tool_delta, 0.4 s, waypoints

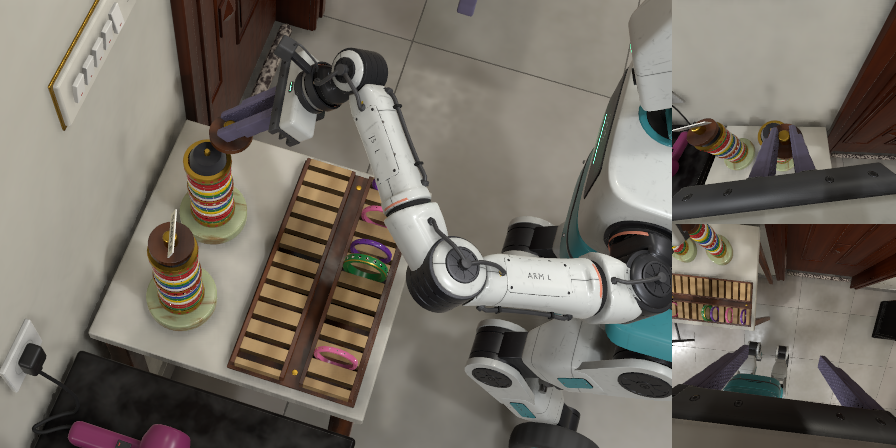R 284 1134 1013, 0 100 0, 33 0 94, 128. L -86 1278 821, -71 70 9, 13 0 99, 20. Base. Camera 1531, 5 89 46, 100 -6 0

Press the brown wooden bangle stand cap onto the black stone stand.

R500500500 L520474523500501500480 B499500500
